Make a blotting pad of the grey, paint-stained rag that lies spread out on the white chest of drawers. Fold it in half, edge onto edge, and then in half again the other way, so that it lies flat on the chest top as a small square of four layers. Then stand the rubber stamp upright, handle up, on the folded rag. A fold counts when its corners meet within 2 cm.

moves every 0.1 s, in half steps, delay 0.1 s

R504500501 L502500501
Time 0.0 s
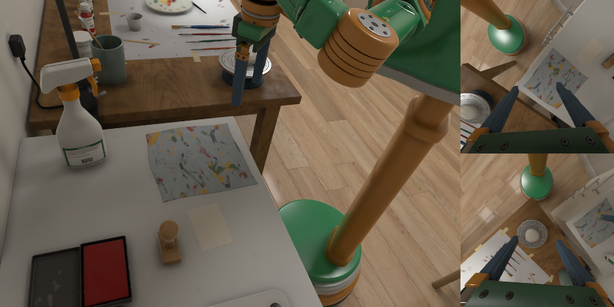C545 R539572453500600501453501412080e577521485 L521597389501600500453500412080e546547345

hold
L497500501499496502500
L491502501497488503500
L485506501495480503500
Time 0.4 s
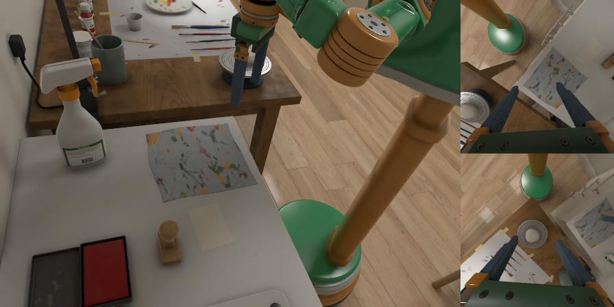C545 R539572453501600501453501412080e577522485 L520598389500600499455499411080e546547345

L480510504494474504500
L474514508496470507500e480500515
L470520513498466508500e477508520
L470526520498464508500e474512521
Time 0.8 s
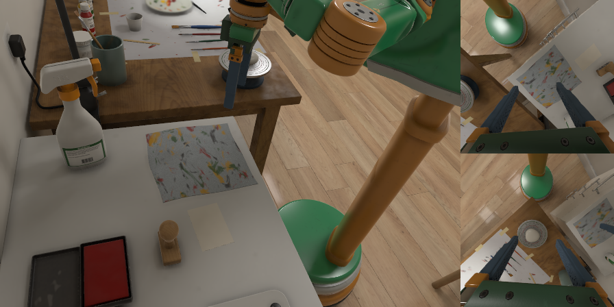C545 R539572453501600501453501412080e577522485 L515601390498600495473495404080e543546348

L472532527500462506500e473514525
L477538530503462505500e475520524
Re498504499 L481542532505462504500e480528523
Re498502499 L488542532506464502500e482532522
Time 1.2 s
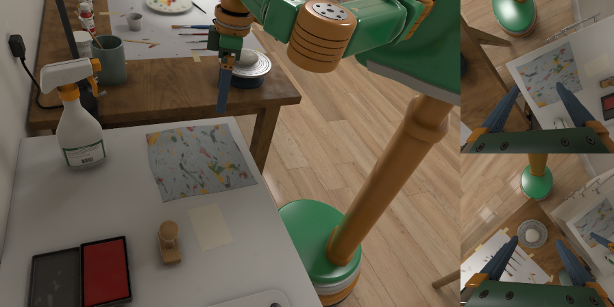C545 R539572453501600501453501412080e577522485 L509609396497600494501494400080e537549354

L494544532506466500500e487532519
L500540527506468500500e494532513
L503534522507474498500e498528508
L505526516505480497500e498520508
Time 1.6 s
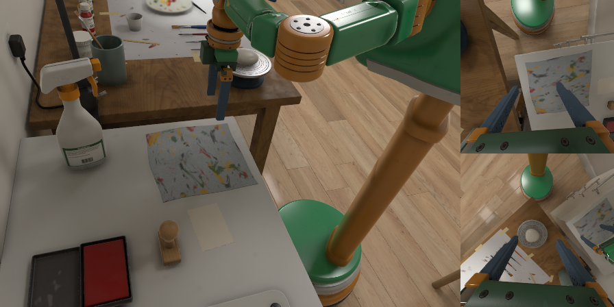C545 R539572453501600501453501412080e577521485 L508618402499600498526498404080e534556358

L503516509503488499500e498514506
L503506505502496501500
L504500501
hold
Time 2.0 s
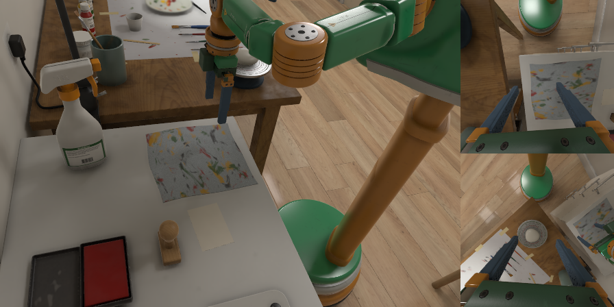C545 R539572453501600501453501412080e577522485 L508621404500600500533500406080e533559359

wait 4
L504498501
hold
hold
L507516504500500500480
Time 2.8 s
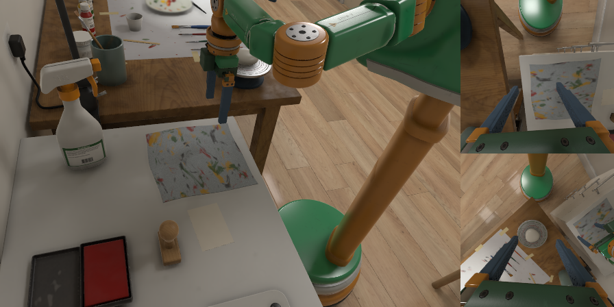C545 R539572453501600501453501412080e577522485 L508621404500600500533500406080e533559359

L513534506500500500460
L515544507499500502460
L514548509499500502467
L512542508
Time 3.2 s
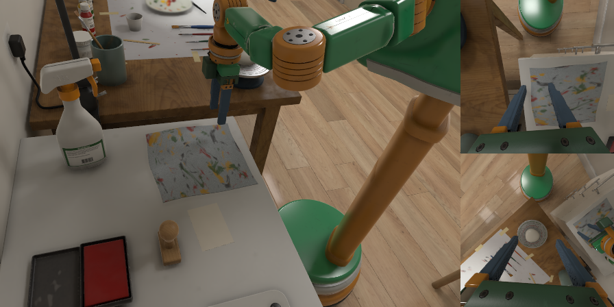C545 R539572453501600501453501412080e577522485 L510627405500600500533500406038e533561359

L509532505
L506524502
L502522501
L502512501
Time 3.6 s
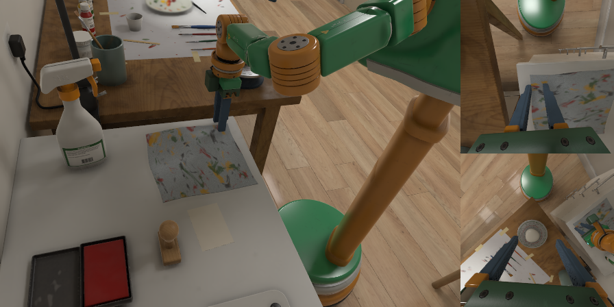C545 R539572453501600501453501412080e577522485 L512635406500600500533500406024e533564361

hold
L502502501
hold
L502502501
L502506501
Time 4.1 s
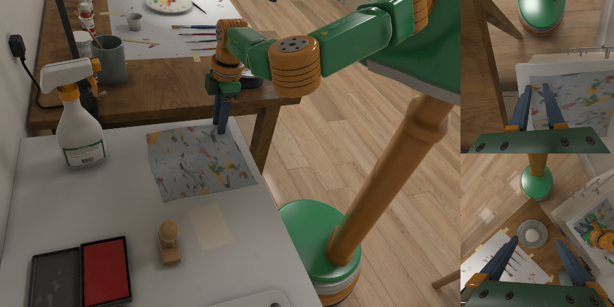C545 R539572453501600501453501412080e577522485 L512636406500600500533500406023e533564361

L502508501
L502510501
hold
L502508501
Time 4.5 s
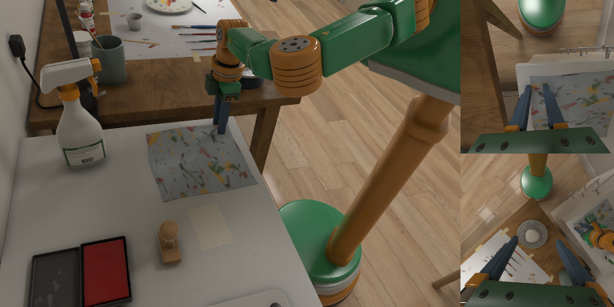C545 R539572453500600501453501412080e577522485 L512637406499600500533500406023e533565361

L502506501
hold
hold
L502506501500500500493
L503506499
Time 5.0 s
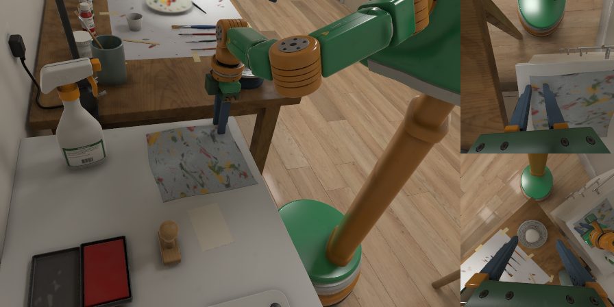C545 R539572453501600501453501412080e577522484 L512637406500600500533500406023e533565361

L504504495502500501490
L504506493
L504506493500500500495
L504504493
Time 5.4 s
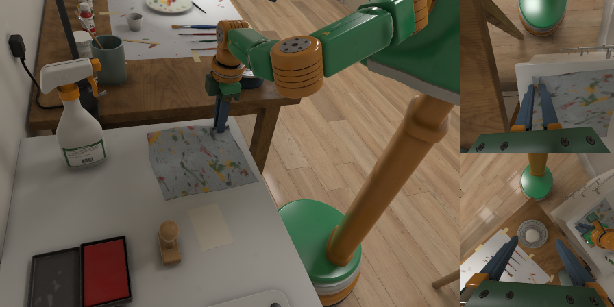C545 R539572454501600501453501412080e577522485 L512636406499600501533501406012e534564360

L504506493498500499495
L504506493
L504506493
hold
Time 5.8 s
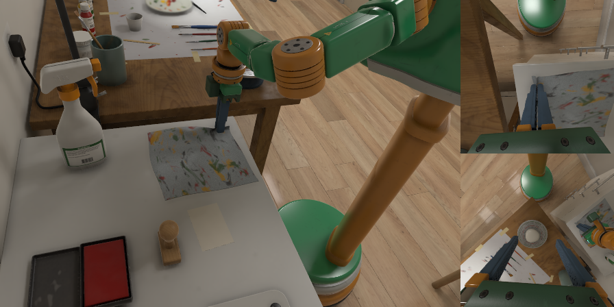C545 R539572453501600501453501412080e577522484 L512636405500600501533501406002e534564359

hold
hold
L502488480
L500470462498500499500
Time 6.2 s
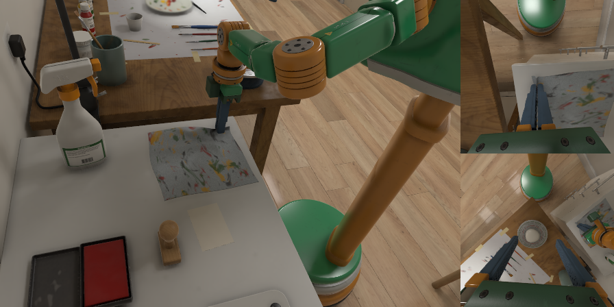C545 R539572453501600501453501412080e577522484 L512636404500600501533501406002e535564359

L496458448
L497458440
L501464433
L506470430498500499500
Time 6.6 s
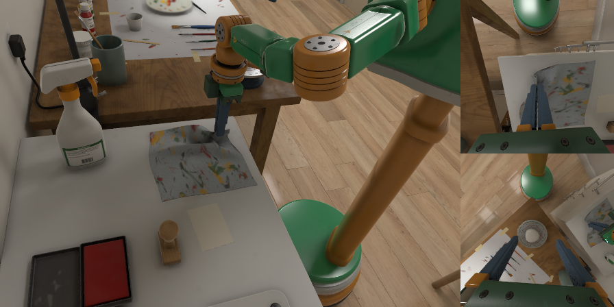C545 R539572453501600501453501412080e577522485 L511628392500600501533501406002e540558351

L520478433
L533486437
L550498451
L559512469
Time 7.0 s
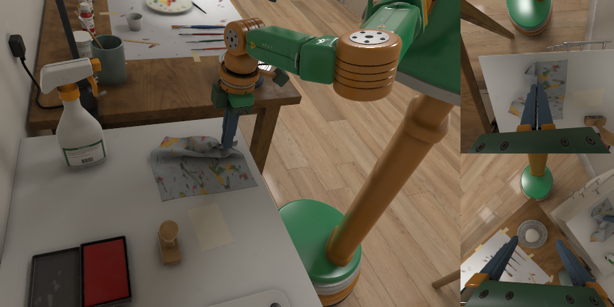C545 R539572453501600501453501412080e577522485 L516624378499600501533501406002e550551343

L546528481
L527540488
L513540492
L506534494
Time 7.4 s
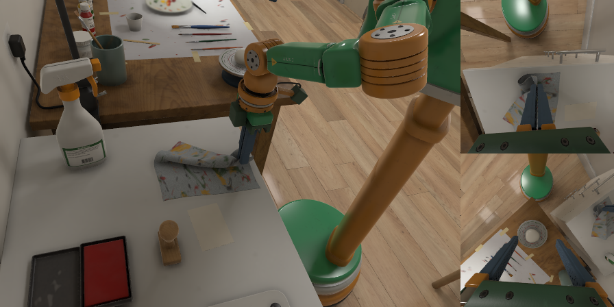C545 R539572453501600501453501412080e577522485 L524631374500600500533500406002e555547340

L504520495
hold
hold
hold
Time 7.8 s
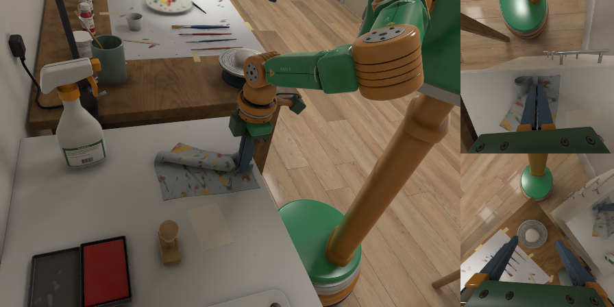C545 R539572453501600501453501412080e577522485 L524634373500600500533500406002e554548340

hold
hold
L499480508
L498460514
L499462502
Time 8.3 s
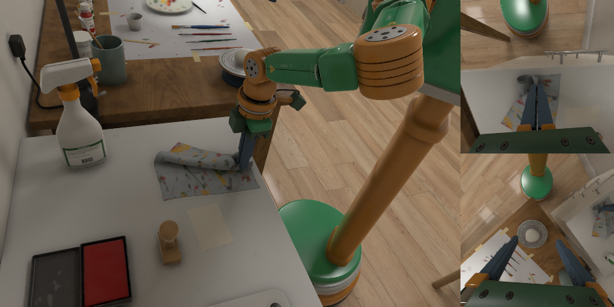C545 R539572453501600501453501412080e577522485 L524631374500600500533500406002e555548340

L499476483501502498500
L501500477
L504522482498500499500
L506530487
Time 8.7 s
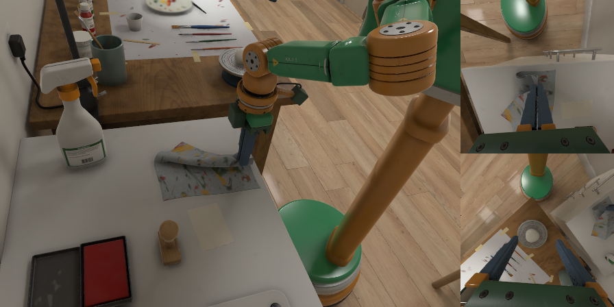C545 R539572453501600501453501412080e577522485 L523629371501600500532500405002e557546339

L505526491
L506516496
hold
hold
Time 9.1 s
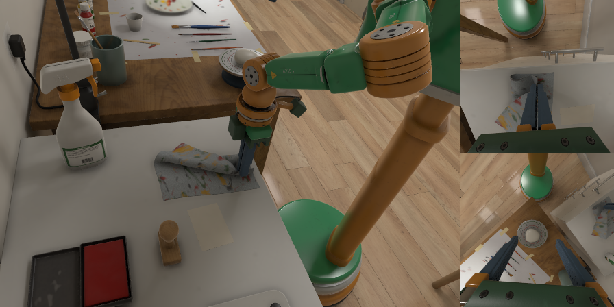C545 R539572453501600501453501412080e577522485 L524634369501600500532500405002e556547340

hold
L502496501500500500512
L502492501500500500514
L502478501
L497466503499500502503
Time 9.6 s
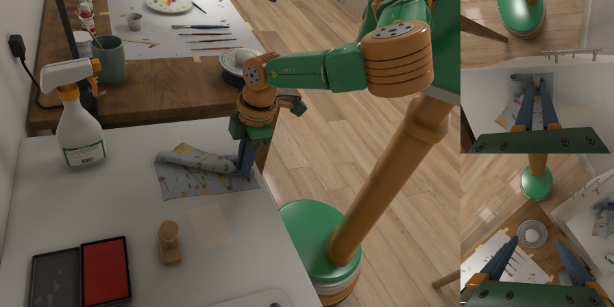C545 R539572453501600501453501412080e577522485 L524633369501600500533500405016e556546339

L476466515
L453476529500498500504
L434484540
L429490544
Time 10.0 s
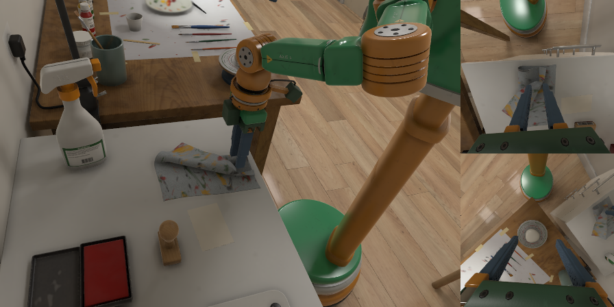C545 R539572453501600501453501412080e577522485 L518626372500600500533500406023e554548340

L441492538
L460494527
L479496514
hold
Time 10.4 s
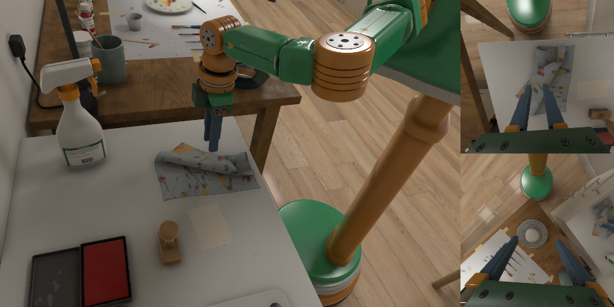C545 R539572453501600501453501412080e577522485 L505625380501600500533499406023e544555347

hold
hold
L481510513
L460520525501500503500
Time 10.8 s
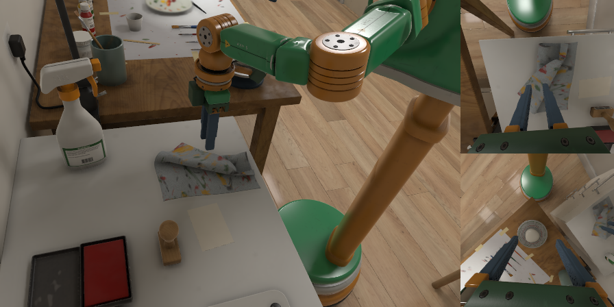C545 R539572453501600501453501412080e577522485 L504625380500600500533500406023e543555348

L451526528e463520543
L453528527
L468526519
L487526508
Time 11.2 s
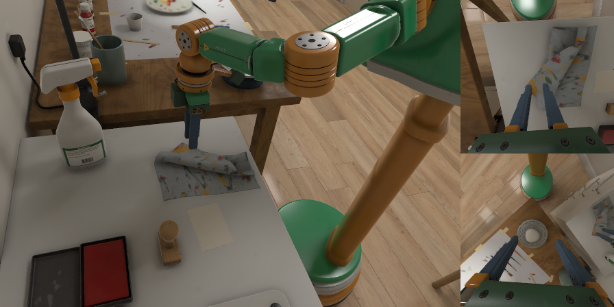C545 R539572453501600501453501412080e577522485 L495630385500600500533500406023e536560356

L497528501
L500526500499502502500
L502516501
hold
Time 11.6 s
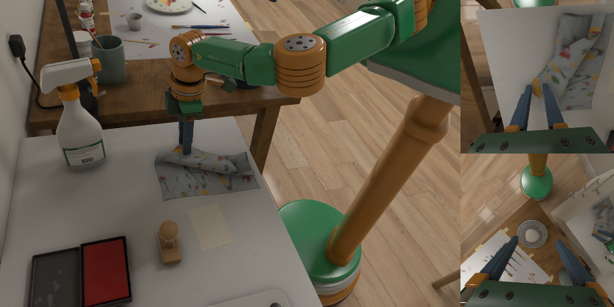C545 R539572453501600501453501412080e577522485 L493636386500600500533500406023e534563359

hold
hold
L502504501
L502508501
L502510501
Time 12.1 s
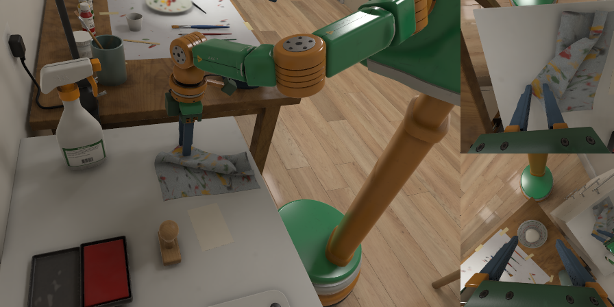C545 R539572453501600501453501412080e577522485 L493637386499600500532500405023e534563359

hold
L502508501
L502506501
hold
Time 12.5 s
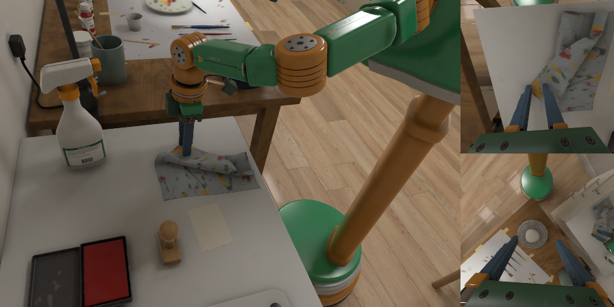C545 R539572453501600501453501412080e577522484 L493637386499600500532501405023e534563359

hold
L502506501500500500494
L503506499
L503506497500500500490
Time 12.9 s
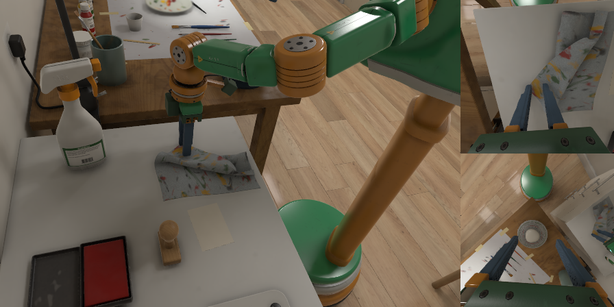C545 R539572453501600501453501412080e577522485 L493637386499600501532501405019e534563359

L504506493500500500493
L504504493500500500497
L504506493500500500497
L504506493
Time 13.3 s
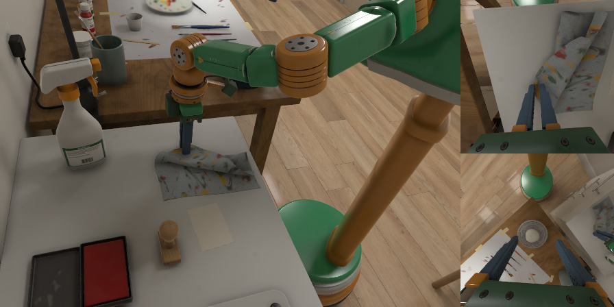C545 R539572453501600501453501412080e577522484 L493637386499600501532502405008e535563358

L505506491498500499495
hold
L504506495
hold
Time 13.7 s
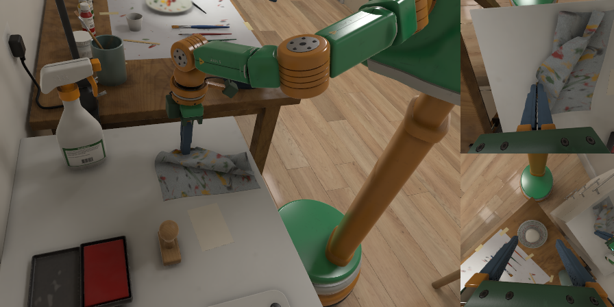C545 R539572453501600501453501412080e577522484 L493637385499600501532501405001e535562357

hold
L505506497
hold
hold
hold
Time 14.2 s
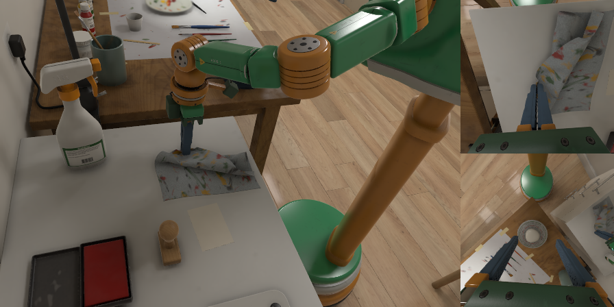C545 R539572453501600501453501412080e577522484 L493637385499600501532501405001e535562357

L502484486498506499500
L502464475497516497500
L499458470499524497500
L497464465498528499500
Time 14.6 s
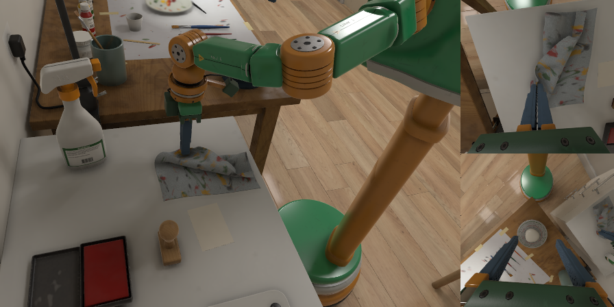C545 R539572453501600501453501412080e577522485 L493632381500600500525500403001e536561356

L496472461498532499500
L495476458498536499500
L493484458498536499500
L493494456498536499500
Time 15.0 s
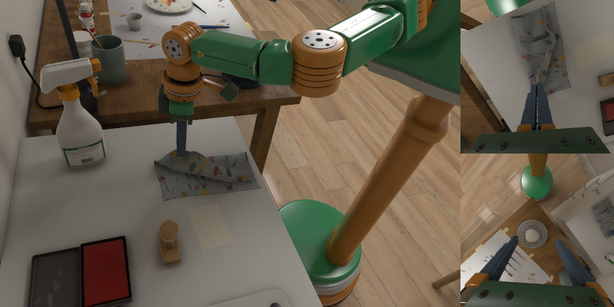C545 R539572453501600501453501412080e577522485 L491626372500600500500500400001e538558353

L495502458500536500500
L495508463499536502500
L497518463497530501500
L499528466498522499500
